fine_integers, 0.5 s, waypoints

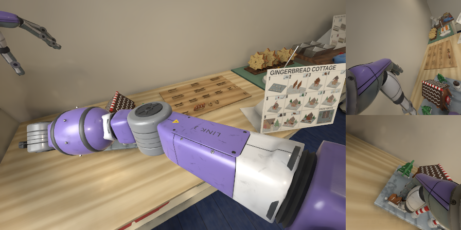R 579 153 48, 3 0 -100, 93 -37 3, 4, tips 15 37 124, 24 55 126, 6 56 125, -10 43 56. L 650 151 374, 17 -20 -97, -63 74 -26, 96, tips 15 12 123, 21 -106 124, 4 -106 125, -13 -107 122. Base. Camera 161 -34 511, 64 -30 -71, -43 -91 0
57886,15340,4820,25884,17457,331,356,1507,3654,12433,2362,5450,12551,600,5571,12464,-999,4314,5588,65017,15088,37427,-10459,28432,-3777,9600,1508,1201,12308,2107,-10570,12422,399,-10625,12529,-1252,-10685,12157,0,0,0

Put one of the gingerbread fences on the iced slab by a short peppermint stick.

57863,15328,4438,25877,17456,337,0,1764,4775,12104,2251,4799,12349,571,5096,12217,-998,4324,5591,65033,15079,37406,-10458,28432,-3778,9600,1508,1201,12308,2107,-10570,12422,399,-10625,12529,-1252,-10685,12157,0,4,0
